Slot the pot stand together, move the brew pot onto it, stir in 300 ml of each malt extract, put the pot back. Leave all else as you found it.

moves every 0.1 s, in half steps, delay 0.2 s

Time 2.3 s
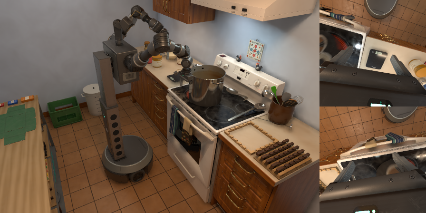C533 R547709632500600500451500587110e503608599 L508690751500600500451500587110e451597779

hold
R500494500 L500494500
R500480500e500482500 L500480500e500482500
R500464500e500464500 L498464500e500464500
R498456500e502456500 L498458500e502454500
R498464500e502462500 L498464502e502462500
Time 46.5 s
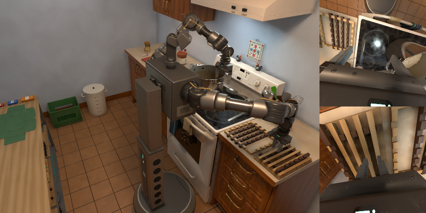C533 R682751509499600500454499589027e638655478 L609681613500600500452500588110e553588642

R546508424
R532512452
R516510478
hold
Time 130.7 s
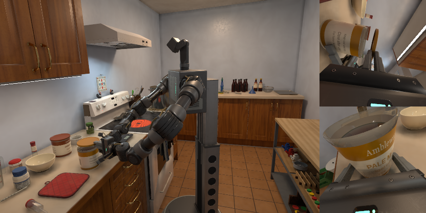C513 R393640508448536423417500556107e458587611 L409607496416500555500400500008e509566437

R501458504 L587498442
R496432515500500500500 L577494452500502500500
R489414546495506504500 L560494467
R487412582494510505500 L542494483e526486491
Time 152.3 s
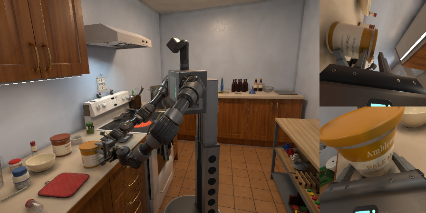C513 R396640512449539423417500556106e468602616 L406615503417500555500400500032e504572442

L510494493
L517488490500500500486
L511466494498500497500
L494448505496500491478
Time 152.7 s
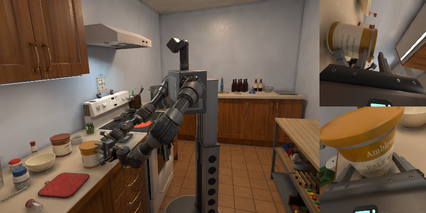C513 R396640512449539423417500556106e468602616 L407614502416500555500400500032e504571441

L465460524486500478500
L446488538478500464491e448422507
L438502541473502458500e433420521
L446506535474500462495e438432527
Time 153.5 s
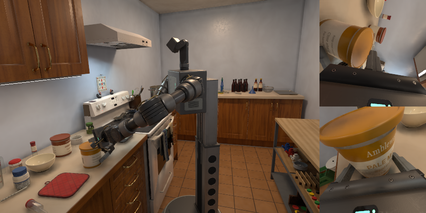C513 R396640512449538423417500556106e468602616 L394608511423538551468407521000e492550443

L502530499
L503528500
L503538500
L503546500
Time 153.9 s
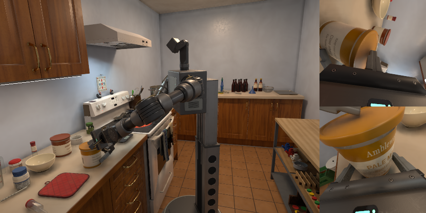C513 R396640512449538423417500556106e468602616 L393612511424541550466409522000e490551445

L503546500
L502542499
L502532499
L502520499
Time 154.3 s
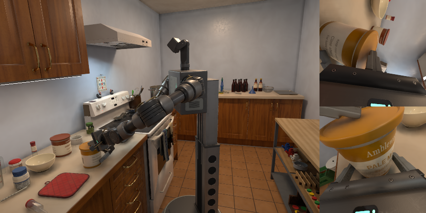C513 R396640512449539423417500556107e467602616 L393613511423538551468407521000e490553445

L501500502
L501482502
L501472502
L500468500
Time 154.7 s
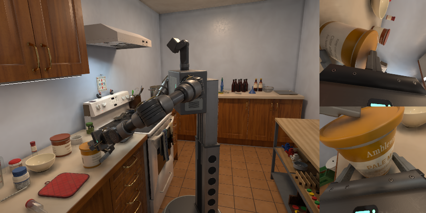C513 R396640512449539423417500556107e468602616 L393613511424540551466408522000e490552445

L502480499
hold
hold
hold
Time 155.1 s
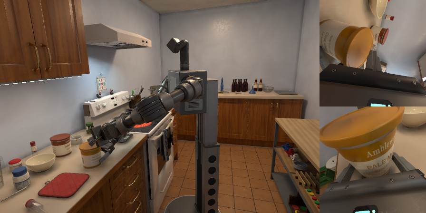C513 R396640512449539423417500556106e468602617 L393608511424542550465409523000e491548444

R499506498500498500510 L509490496e504484495
L520480487e516478485
L538466474
R500506500 L549458466
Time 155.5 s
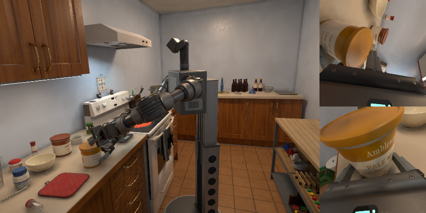C513 R396640512449538423417500555107e468602617 L394607511424542550465409523000e491547443

R505502506 L558452461
R511502514 L556450465
R515502524 L546458475
R519496528 L531472484
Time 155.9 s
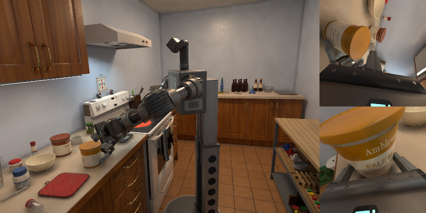C513 R396641512449539423416500555110e468602617 L403599504424542550465409522000e501541436

R522474539 L514486492
R528450547
R531428552
R534420552500500500500
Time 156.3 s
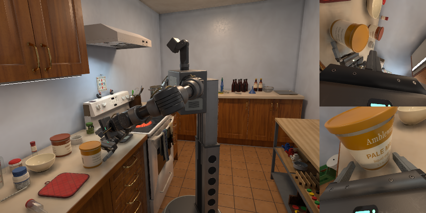C513 R400639518449539423417500555110e469607625 L410593500424542550465409523000e509538431

R532412549e498506557
R529410546e496500548 L500500500
R528410544
R527412542
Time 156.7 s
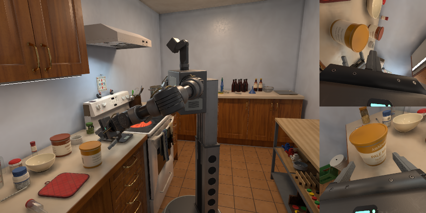C513 R406626527449539423417500555110e469609640 L410593500424542550465409523000e509538431

R524420539
R521430534
R515448526
R510462517
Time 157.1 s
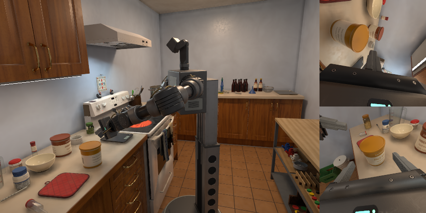C513 R412608536449539423417500555110e466607648 L410593500424542550465409523000e509538431

R506482508
hold
hold
hold
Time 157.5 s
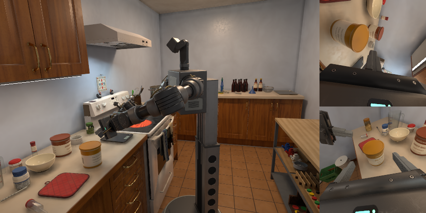C513 R415598541449539423417500555110e464604650 L410593500424542550465409523000e509538431

B500500496
B500500486
B500500470
R498500504 L498500504 B500500455
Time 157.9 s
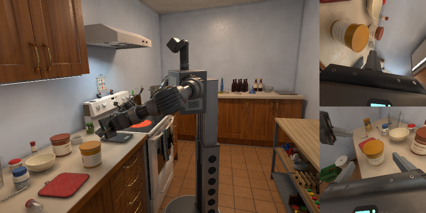C513 R415598541449539423417500555110e464604651 L410593501424542550465409523000e509538431

R498500507 L496500508 B500500443
B500500435
R501500504 B500500430
R501498502 B500500427
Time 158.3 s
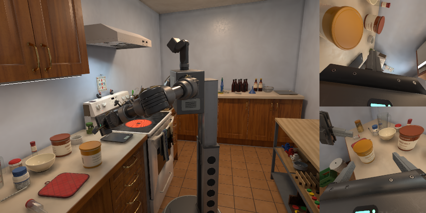C513 R411598559440539430424500565110e472604662 L400593519431542559468409527000e491538439

B500500431
B500500436
B500500446
R500500497 B500500458
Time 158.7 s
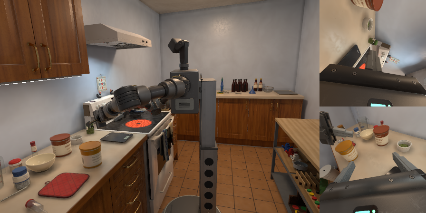C513 R409598591427539444440500580110e491604678 L390593554445542572474409533000e461538456

B500500472
R501500494 L501498494 B500500488
R501500494 L501500492
L501500494
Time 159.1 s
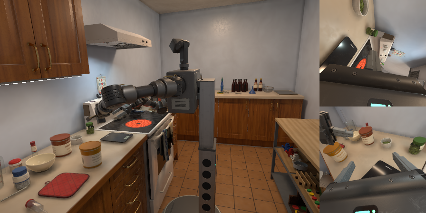C513 R411598611420539454450500587110e503604686 L388593577455542579479409536000e445538470

hold
hold
hold
L494506499495498504510
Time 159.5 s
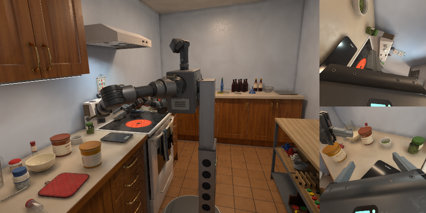C513 R411598610420539455451500587110e504604686 L388593576455542579479409536000e445538470

L487514492489496508519
L473526488481492514500
L464536485474488522529
L453548480463484528500
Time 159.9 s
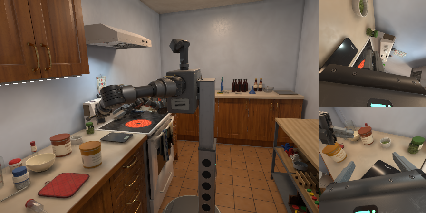C513 R411598610420539455451500587110e504604686 L386594576453543577481410539013e445538471

L444558475451482532538
L434564469441478534500e460502560
L431568462435474537540e455506579
L430570457429472536530e451510592
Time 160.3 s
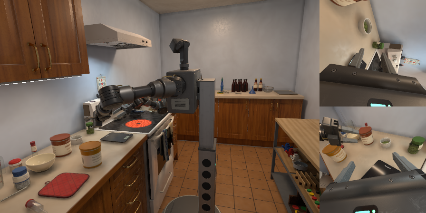C513 R411598610420539455451500587110e504604686 L377603572438550560492420559056e440540477

L435566454428470531525
L442556456430472527500
R502500499 L449548458435474524500
R506504491500496500500 L457538462443478518500
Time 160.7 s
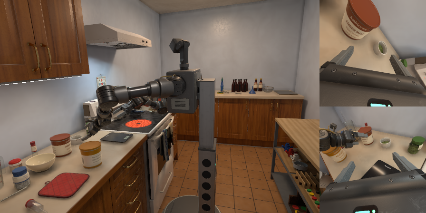C513 R411598610420539455451500587110e504604686 L363617564417552522494454589110e432542494

R513510480500494500500 L462532469452482513500
R522520463498490501500 L466526475467486510500
R531526452498486501500 L470522483479490506500
R535530446498484501500 L470518487490496503500
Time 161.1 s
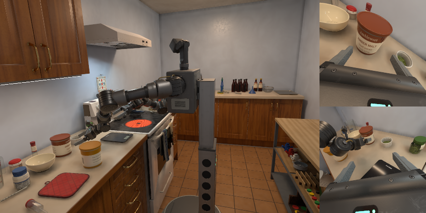C513 R412599609421539453449500586110e504604685 L353626556410541489484491598110e428551512

R533528448500484503500 L471516492
R526524458501486502500 L471514492
R518516471500490500500 L474514495
L483510498
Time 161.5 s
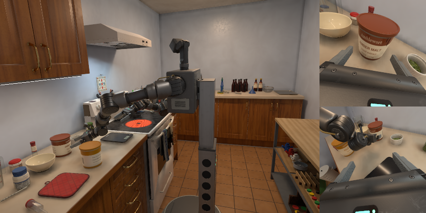C513 R418605598426537445440500580110e507608682 L347630554409537482480500598110e427556519

R504502495
hold
L502498499
hold
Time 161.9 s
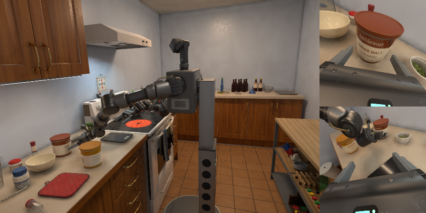C513 R421607595428537441437500578110e508609681 L343632553409537482480500598110e428557521

L493502498
L482508496500498500500
L471512494
L462516493
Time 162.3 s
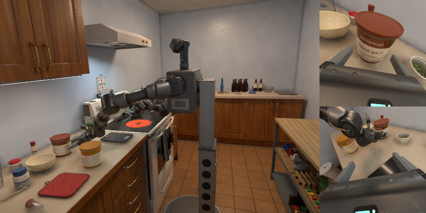C513 R421607594428537441437500578110e508609681 L343632553409537482480500598110e428557521

L461518492
L470518493
L476516495
L478516494
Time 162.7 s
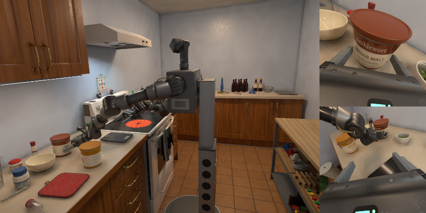C513 R421607595428537442437500578110e508609681 L335635551409537481479500598110e428561526

L475522494e512536519
L475524494
L478524494
hold
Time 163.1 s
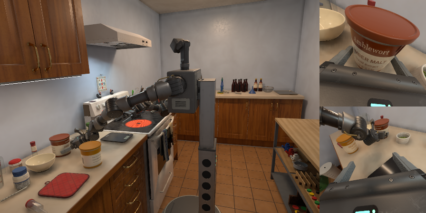C513 R421606595428537441437500578110e508609681 L332637551409537481480500598110e430567530

L495510496499500498490
L498508497499500498490
L498508497500500497490
L498508497500500497490
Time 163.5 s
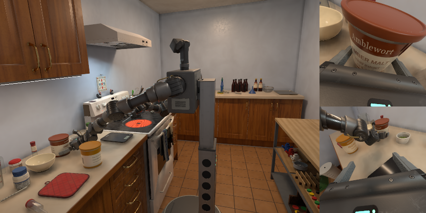C513 R421607595428537441437500578110e508609681 L329639550409536481480500598110e431570532

L498508497500500497490
L498508497500500497490
L496508498500500497490
hold
L498500497
L498486497
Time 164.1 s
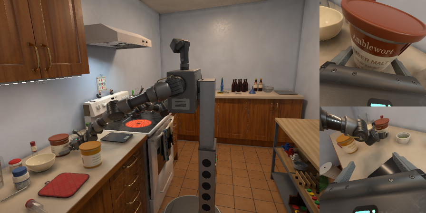C513 R421607595428537441437500578110e508609681 L329639550409536481480500598107e431570532

L498472497
L496456498
L498450501
L504458502
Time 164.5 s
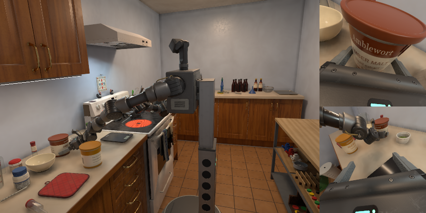C513 R420607594428538441437500578110e508610681 L329639550410540482480500598107e430567530

hold
L503484500499500506500
L501490502
hold
